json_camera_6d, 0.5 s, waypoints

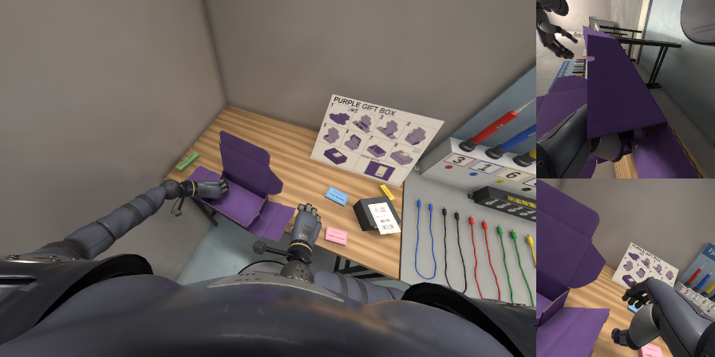R 96 133 595, 2 6 100, 42 -91 5, 52, tips 15 13 124, 21 80 126, 4 80 126, -13 81 122, -28 83 110. L -203 39 803, 26 -23 94, -93 -30 18, 0, tips 12 -36 123, 17 -49 125, 4 -49 124, -13 -47 122, -28 -49 110. Base. Head 5 59. Camera 723, 0 -52 -85
{"right": {"position": [0.096, 0.133, 0.595], "rotation": [-0.908, -0.417, 0.046, 0.419, -0.907, 0.050], "gripper": 0.052, "thumb": [0.015, 0.013, 0.124], "index": [0.021, 0.080, 0.126], "middle": [0.004, 0.080, 0.126], "ring": [-0.013, 0.081, 0.122], "little": [-0.028, 0.083, 0.110]}, "left": {"position": [-0.203, 0.039, 0.803], "rotation": [-0.242, 0.924, 0.297, -0.935, -0.304, 0.184], "gripper": 0.000, "thumb": [0.012, -0.036, 0.123], "index": [0.017, -0.049, 0.125], "middle": [0.004, -0.049, 0.124], "ring": [-0.013, -0.047, 0.122], "little": [-0.028, -0.049, 0.110]}, "base": [0.000, 0.000, 0.000], "head": [0.087, 1.027]}

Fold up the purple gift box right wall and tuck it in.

{"right": {"position": [0.051, 0.186, 0.617], "rotation": [-0.859, -0.475, 0.190, 0.415, -0.864, -0.285], "gripper": 0.052, "thumb": [0.015, 0.013, 0.124], "index": [0.021, 0.080, 0.126], "middle": [0.004, 0.081, 0.126], "ring": [-0.013, 0.081, 0.122], "little": [-0.028, 0.083, 0.109]}, "left": {"position": [-0.203, 0.045, 0.811], "rotation": [-0.228, 0.918, 0.325, -0.937, -0.297, 0.184], "gripper": 0.000, "thumb": [0.018, -0.059, 0.114], "index": [0.019, -0.036, 0.119], "middle": [0.004, -0.045, 0.122], "ring": [-0.013, -0.048, 0.122], "little": [-0.028, -0.049, 0.110]}, "base": [0.000, 0.000, 0.000], "head": [0.088, 1.026]}
